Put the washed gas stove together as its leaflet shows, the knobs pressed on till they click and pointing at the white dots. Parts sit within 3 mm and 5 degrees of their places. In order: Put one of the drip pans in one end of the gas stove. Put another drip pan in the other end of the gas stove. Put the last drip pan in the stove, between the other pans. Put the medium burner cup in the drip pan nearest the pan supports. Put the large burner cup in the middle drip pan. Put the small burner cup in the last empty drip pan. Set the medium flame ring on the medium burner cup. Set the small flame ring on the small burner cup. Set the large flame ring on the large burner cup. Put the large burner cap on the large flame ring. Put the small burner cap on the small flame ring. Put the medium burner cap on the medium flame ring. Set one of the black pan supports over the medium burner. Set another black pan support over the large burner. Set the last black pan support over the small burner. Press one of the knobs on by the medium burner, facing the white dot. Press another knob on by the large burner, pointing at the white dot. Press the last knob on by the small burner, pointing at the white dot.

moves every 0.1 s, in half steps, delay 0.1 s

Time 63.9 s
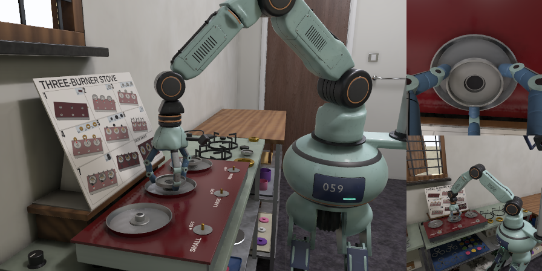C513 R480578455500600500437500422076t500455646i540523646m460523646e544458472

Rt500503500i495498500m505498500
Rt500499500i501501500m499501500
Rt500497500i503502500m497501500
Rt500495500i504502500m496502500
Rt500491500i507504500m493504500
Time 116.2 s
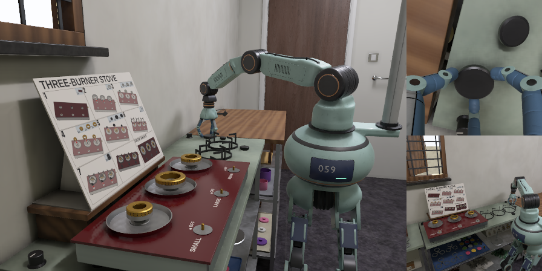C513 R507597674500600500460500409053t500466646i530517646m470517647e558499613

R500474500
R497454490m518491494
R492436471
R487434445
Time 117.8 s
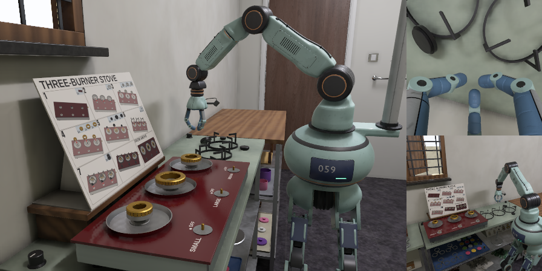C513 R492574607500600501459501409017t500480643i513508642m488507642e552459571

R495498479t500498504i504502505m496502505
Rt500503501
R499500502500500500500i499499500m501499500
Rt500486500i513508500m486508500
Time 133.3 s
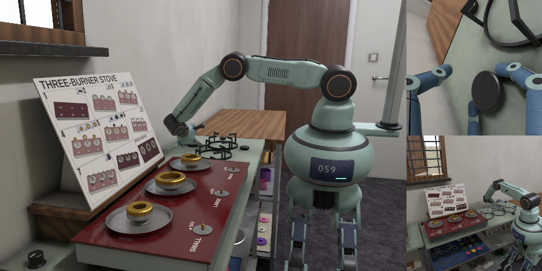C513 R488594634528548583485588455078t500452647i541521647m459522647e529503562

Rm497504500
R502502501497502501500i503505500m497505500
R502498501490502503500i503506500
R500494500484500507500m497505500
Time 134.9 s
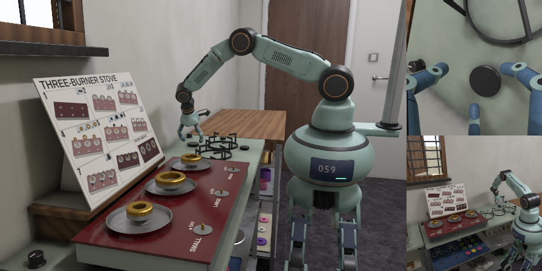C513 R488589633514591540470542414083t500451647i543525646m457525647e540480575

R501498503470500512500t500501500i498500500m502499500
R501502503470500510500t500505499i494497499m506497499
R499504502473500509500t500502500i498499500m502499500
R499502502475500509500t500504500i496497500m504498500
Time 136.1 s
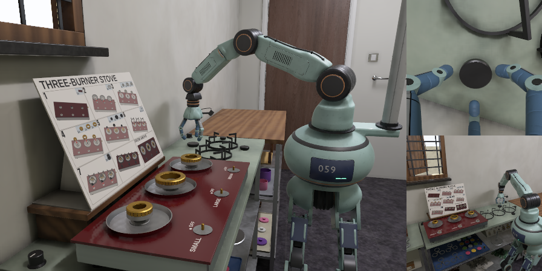C513 R488590633500600500467501406070t500457647i537521647m463522647e546480588

R500520496
R500526496
R501528498t500505500i495498500m504497500
R500524500
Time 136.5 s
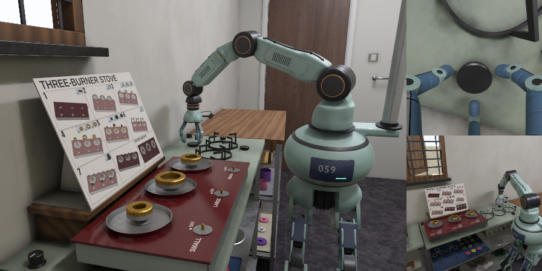C513 R488595632501600500467501406069t500458647i537521647m463521647e545483589

R500516500t500505500i495497500m504497500
R500508500t500505500i495497500m504498500
Rt500505500i495497500m505498500
Rt500505500i495497500m501500500
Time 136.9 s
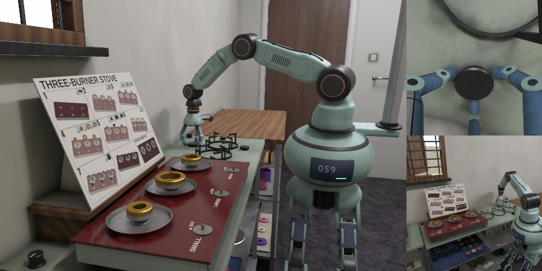C513 R488597632500600500467501406056t500464647i531518647m468519647e544484589

Rt500501500i498499500m501499500
Rt500505498i492495497m508496498
Rt500510497i486492495m515491496
R500498500t500514496i482490493m519489494
R499484497m518490494
R499468491t500513496
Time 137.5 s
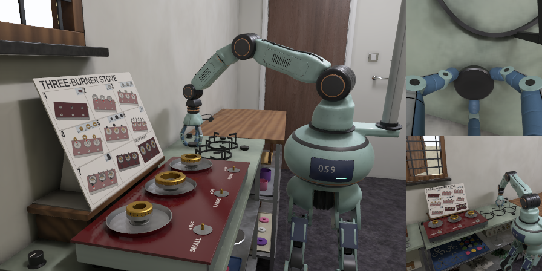C513 R488597632501600500467501406053t500466646i529517647m469517647e545484589

R497460464
R496460434
R496464411
R495470397
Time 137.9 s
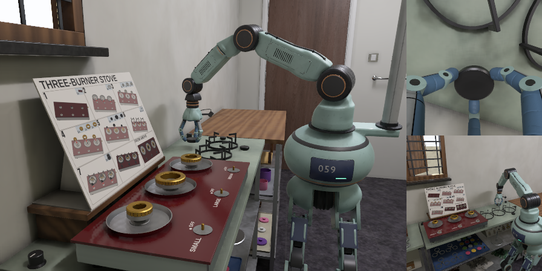C513 R487588619500600501467501406053t500466646i529517647m469518647e546473580

R494474395498500499500
R493476392
R493478392
R494478390
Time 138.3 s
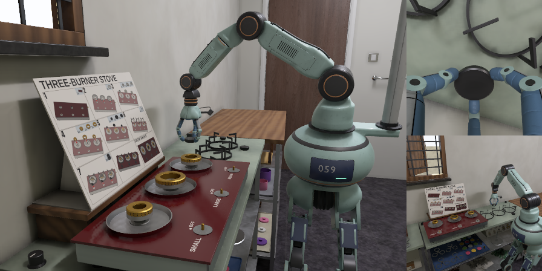C513 R486583596500600501467501406053t500466646i529517647m469518647e546464566

R495476393
R495476393
R495478393
R493480392
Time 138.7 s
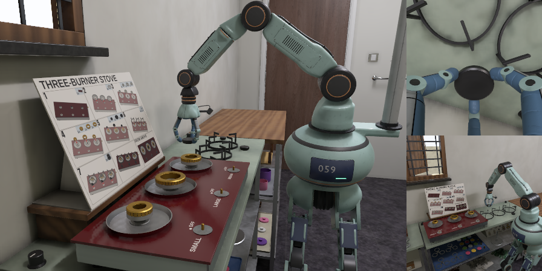C513 R485578572500600501467501406053t500466646i529517647m469518647e549458552

R495478393
R493478392
R495478393
R495478393
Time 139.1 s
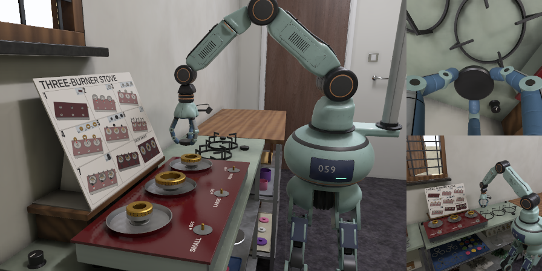C513 R484573549500600501467501406053t500466646i529517647m469518647e551455540

R494478395
R493478392
R494478390
R496478391
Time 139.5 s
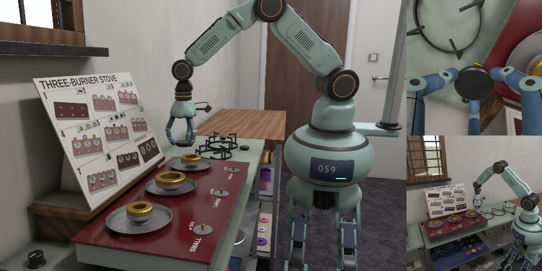C513 R483569528501600501467501406053t500466646i529517647m469518647e553455532

R496480395
R494478395
R493478392
R493478392
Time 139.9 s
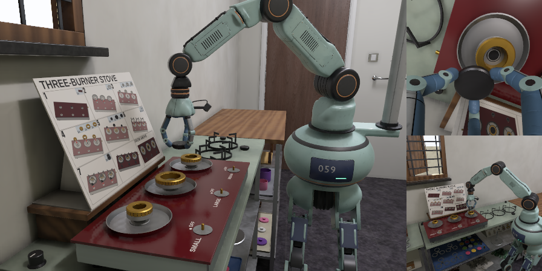C513 R482564502500600501467501406053t500466646i529517647m469518647e555457519

R494480395
R496480395
R495480393
R495484393
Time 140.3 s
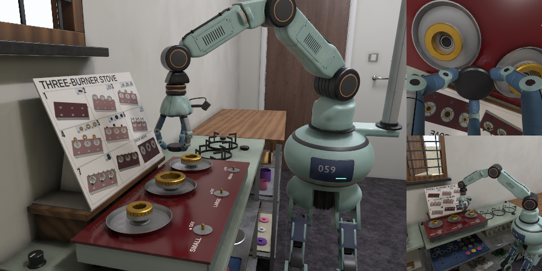C513 R481559479501600501467501406053t500466646i529517647m469518647e555463509

R495494393
R494508401497500501500
R497528421
R496542449
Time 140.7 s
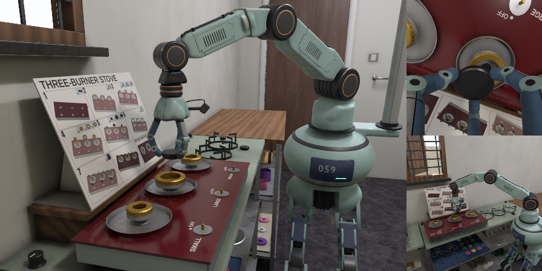C513 R480561458500600501467501406053t500466646i529517647m469518647e552474499

R499540476
R498530493
R500516500
hold
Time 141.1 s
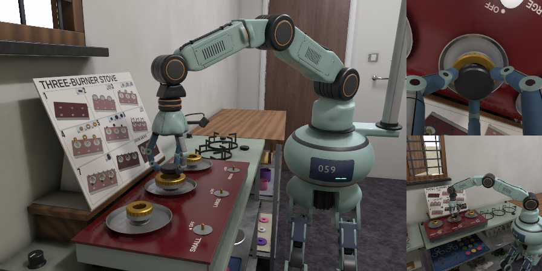C513 R480568454500600500467500406053t500466646i529517647m469518647e551479497

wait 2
R500500500
R498504499i482492494m517490493
R497506501
R497506501
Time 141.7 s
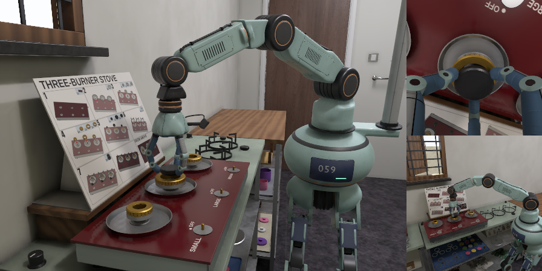C513 R480568454500600500467500406053t500466646i529517647m469518647e551479497

R500506500
R500508500
R500508500
R500506500
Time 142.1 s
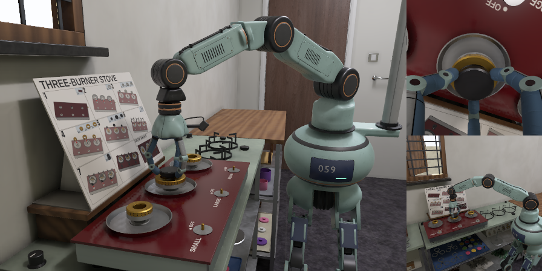C513 R480570454500600500467500406053t500466646i529517647m469517646e550480497

R500504500t500506498i491495497m509495497
Rt500499500i499500500m501500500
Rt500498500i502501500m498501500
Rt500496500i504502500m497502500
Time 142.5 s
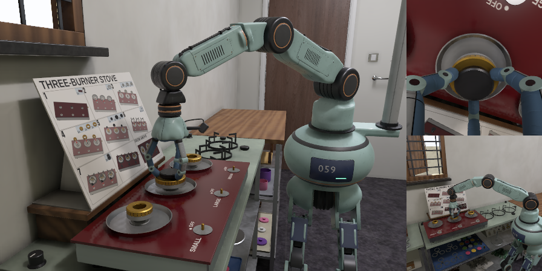C513 R480571454500600500467500406054t500465646i529517647m468518646e550480497

Rt500493500i508505500m494504500
Rt500493500
Ri505502500m498502500
hold
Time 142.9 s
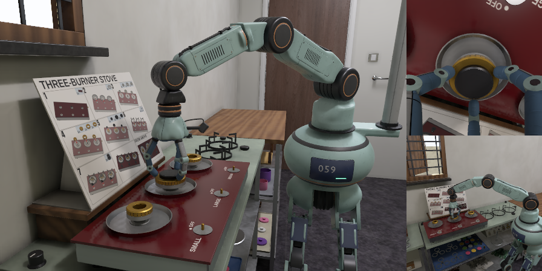C513 R480571454500600500467500406069t500458646i536522647m462521646e550480497

hold
hold
R501486503
R503470510
R510468536
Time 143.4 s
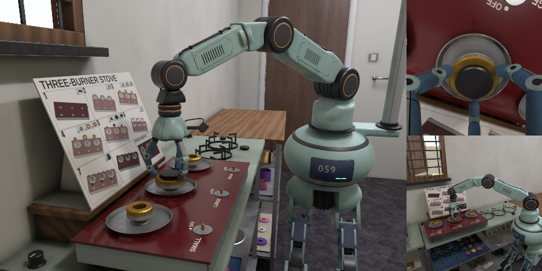C513 R480570455500600500467500406070t500457646i537521647m463521646e551480497

R515476566t500506500i495497500m505497500
R519488589t500512500i489494500m510494500
R523496601t500512500m510494500
R524502608t500502499i496498499m504498499
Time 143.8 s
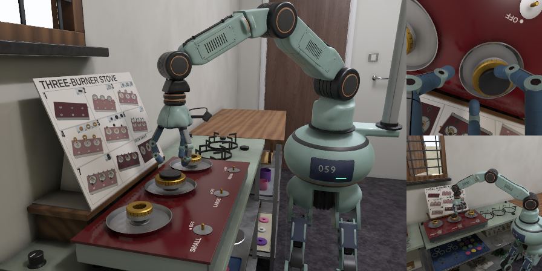C513 R483565470500600500467499406056t500465646i531518647m468518647e555464506

R525504606t500507498i491495497m510495497
R525504606t500502500i497498500m502499500
R525504606t500507499i492495498m508496498
R524506608t500499501i502501501m498501501
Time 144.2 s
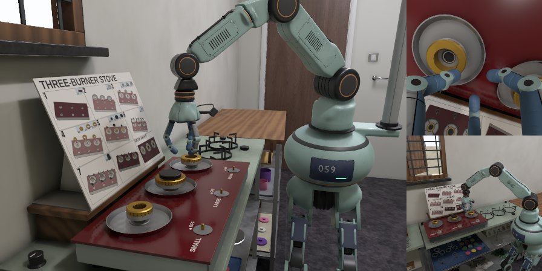C513 R488566494500600499467499406041t500471646i524514646m476514645e559454516

R525506606m498501501
R526506605
R525506606i502501501
R522506608
